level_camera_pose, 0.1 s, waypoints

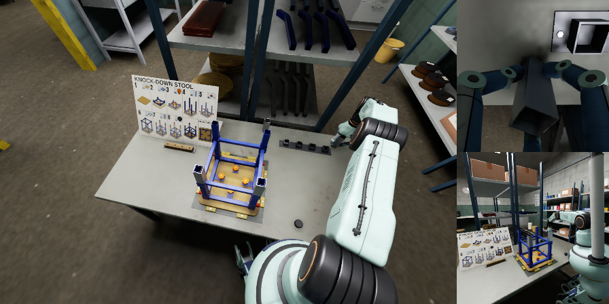R 596 749 553, -1 100 -1, -74 0 67, 27, tips 0 -19 145, 20 10 146, -20 10 146. Base. Camera 783, 0 84 55, 100 0 0
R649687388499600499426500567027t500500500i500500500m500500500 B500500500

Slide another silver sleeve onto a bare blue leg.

R649686388499600499426500567012t500508496i486494494m514494494
